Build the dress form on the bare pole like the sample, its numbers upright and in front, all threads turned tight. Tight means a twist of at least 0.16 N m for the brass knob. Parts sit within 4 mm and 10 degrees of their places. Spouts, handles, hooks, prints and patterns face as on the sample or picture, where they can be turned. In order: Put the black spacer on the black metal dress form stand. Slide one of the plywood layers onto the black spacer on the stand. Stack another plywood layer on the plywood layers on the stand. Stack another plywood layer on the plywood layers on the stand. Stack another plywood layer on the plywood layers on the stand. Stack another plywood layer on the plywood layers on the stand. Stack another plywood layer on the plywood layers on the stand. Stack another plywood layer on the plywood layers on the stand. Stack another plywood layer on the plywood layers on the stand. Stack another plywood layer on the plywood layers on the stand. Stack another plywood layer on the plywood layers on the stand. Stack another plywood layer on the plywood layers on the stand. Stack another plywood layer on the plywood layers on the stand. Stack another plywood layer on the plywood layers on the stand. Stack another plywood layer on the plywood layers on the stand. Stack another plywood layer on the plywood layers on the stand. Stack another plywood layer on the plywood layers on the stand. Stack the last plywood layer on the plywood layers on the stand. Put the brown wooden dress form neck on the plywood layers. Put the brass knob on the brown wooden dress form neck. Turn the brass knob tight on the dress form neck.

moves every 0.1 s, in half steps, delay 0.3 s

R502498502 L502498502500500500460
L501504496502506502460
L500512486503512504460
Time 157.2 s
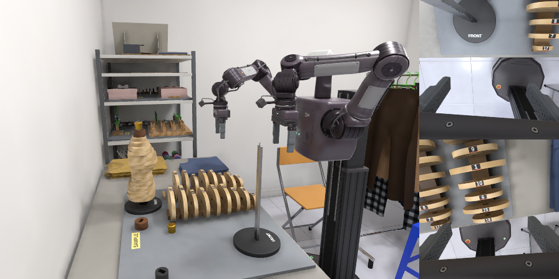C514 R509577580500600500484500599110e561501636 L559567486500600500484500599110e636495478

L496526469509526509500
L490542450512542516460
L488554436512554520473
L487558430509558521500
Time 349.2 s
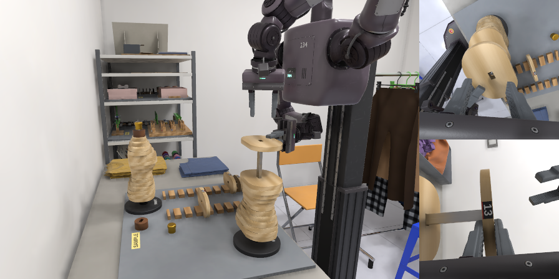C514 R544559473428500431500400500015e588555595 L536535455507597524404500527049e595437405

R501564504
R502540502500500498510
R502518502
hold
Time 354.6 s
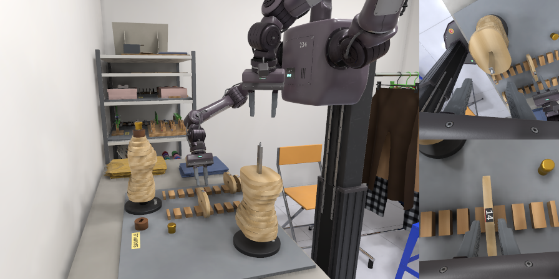C514 R489619525513587453403501475025e530534607 L536535455506597523404500527049e596437405

R504520501
R502510500
R502502500
hold
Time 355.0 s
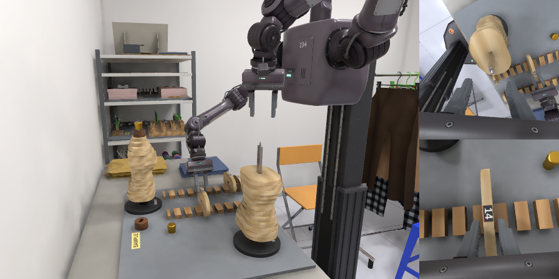C514 R489626525513587453403501475025e530536604 L536535455507597523404500527049e596437405

R502498500500500500475
hold
hold
hold
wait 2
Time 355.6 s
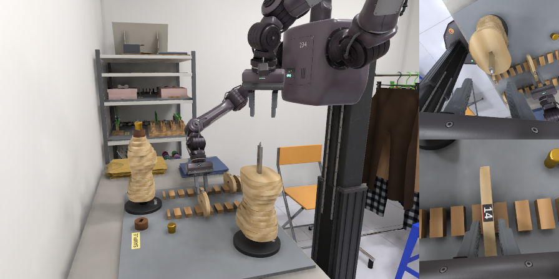C514 R489627525513587453403501475025e530537604 L536535455507597523404500527049e596437405

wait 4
R504498501
hold
hold
hold
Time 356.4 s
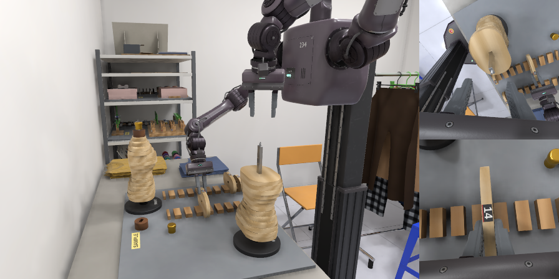C514 R489627525513587453403501475015e530537604 L536535455507597523404500527049e596437405

R502482500
R504464499
R506440489
R509422477500500502500
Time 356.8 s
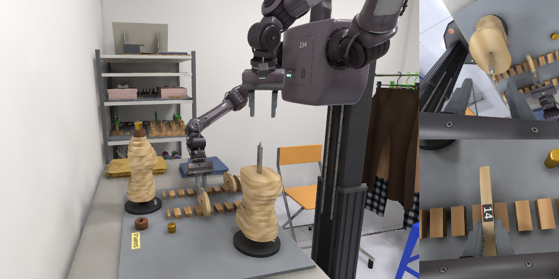C514 R489627525513587453403501475015e531537604 L536535455507597523404500527049e596437405

R510420467497500506500
R513426461495498509500
R517440460492498515500
R517454460489498521500
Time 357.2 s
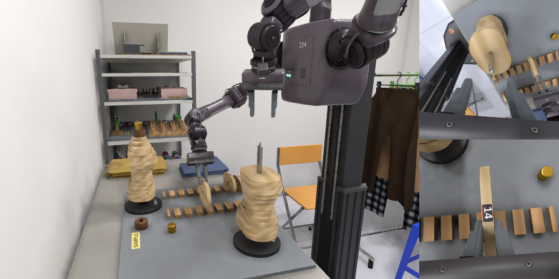C514 R490613521512587453403499475015e530534607 L536535455507597523404500527049e596437405

R520466458486498526500
R520474458486498530500
R523474461484498532500
R525470461484498532500
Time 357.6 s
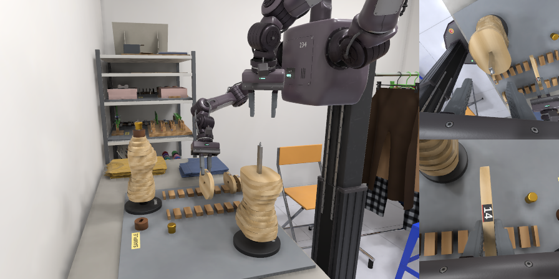C514 R493601512501585447405485474015e532532611 L536535455507597524404500527049e596437405

R525464463484500532500
R525458463484500532500
R527454465484500532500
R529450465484500532500
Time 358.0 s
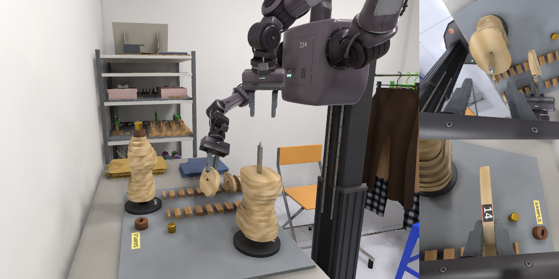C514 R498595503482576438412459476015e539533616 L536535455507597524404500527049e596437405

R531444466482502532500
R533440468482502532500e526512501
R532436470482502532500
R532432470482502532500
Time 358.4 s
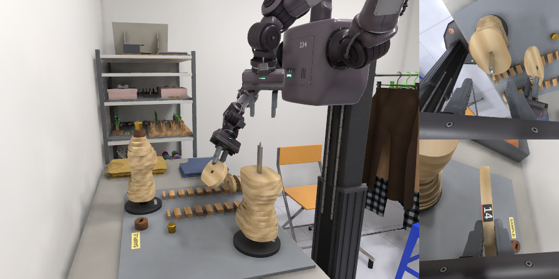C514 R504585495465562430425437482015e546534619 L536535455507597524404500527049e595437405

R534428470483504534500
R534428472483504534500
R536430472484504532500
R540434473484504532500
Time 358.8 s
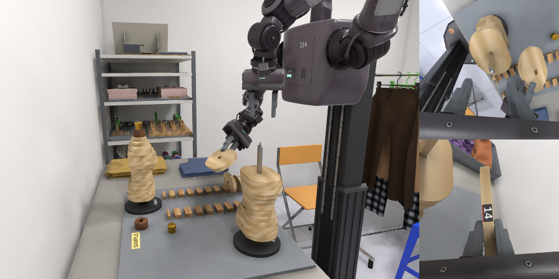C514 R511571488451542424442419493015e553538619 L536535455507597524404500527049e595437405

R546444474490506533500
R552456473494508531500
R560470472500508532500
R566484471504508531500
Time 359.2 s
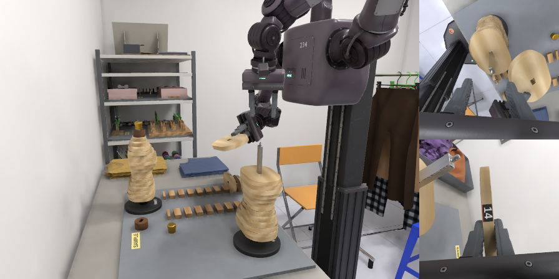C514 R519556482441519422463407505015e561545613 L536535455507597524404500527049e595437405

R570496471508510529500
R570504475510512528500
R553506483508508519500
R534504490505504511500
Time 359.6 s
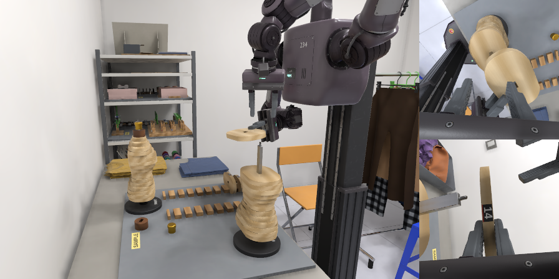C514 R532551475433505426486401505015e574553602 L536535455507597524404500527049e595437405

R515500496501502506500
hold
R501498504500500500500
hold
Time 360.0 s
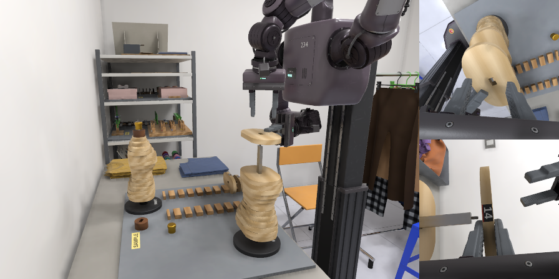C514 R543552471428501431499400500015e583556594 L536535455506597524404500527049e595437405

hold
R502498502
hold
hold
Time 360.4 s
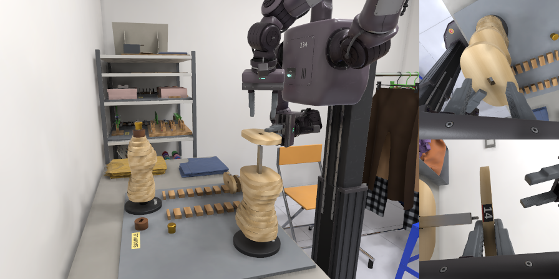C514 R543552471428501431499400499015e584556593 L536535455507597524404500527049e595437405

R499500504
hold
hold
hold
R501504504
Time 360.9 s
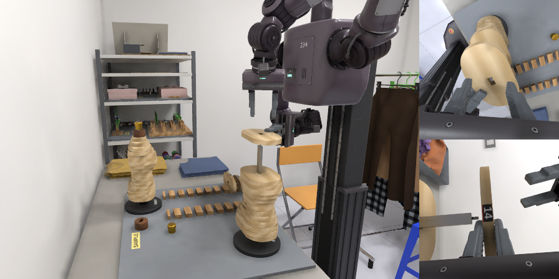C514 R542552471428501431499400500015e584556593 L536535455507597524404500527049e595437405

R501510504
R502516502
R502524502
R501528504
R501534504
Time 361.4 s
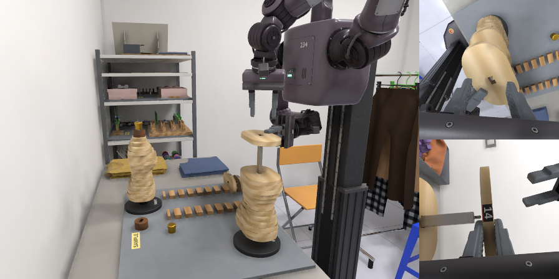C514 R542554472428501431499400500015e584556594 L536535455507597524404500527049e595437405

R502554502
R502574502
R502566502e495504489
R502546502500500500510
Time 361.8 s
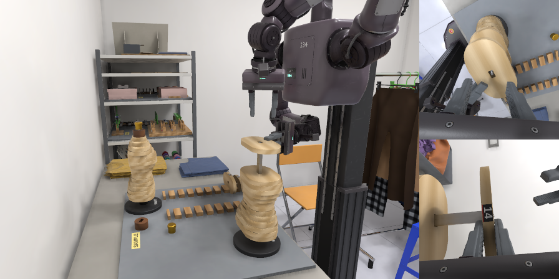C514 R542560472428501431499400500015e583556594 L536535455507597524404500527049e595437405

R502524502
hold
hold
R501498504
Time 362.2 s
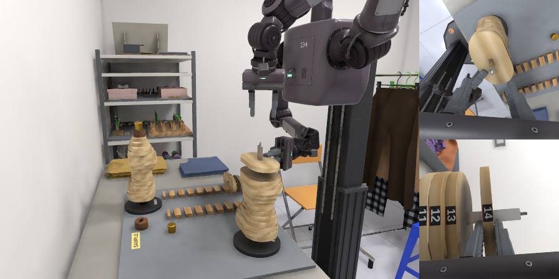C514 R542574472428500431500400500015e583557592 L536535455506597524404500527049e595437405

hold
hold
hold
R514504514500498500500
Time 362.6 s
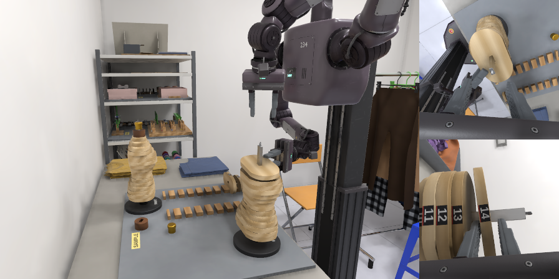C514 R542575472428501431499400500025e583557592 L536535455507597524404500527049e595437405

R527510528500496500500
R537508541500494498500
R539506554501494496500
R524516566502496486500
R500526575505498474500
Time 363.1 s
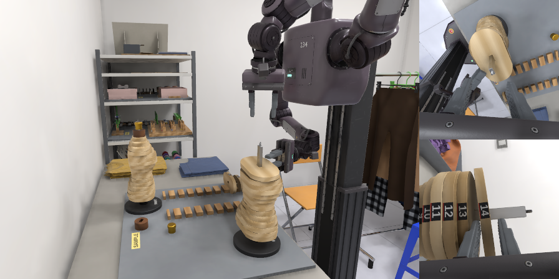C514 R545576474429501430499400499025e584556595 L536535455507597524404500527049e595437405

R484534579508500469500
R479536580508500467500
R479538582509500465500
R479538582509500465500
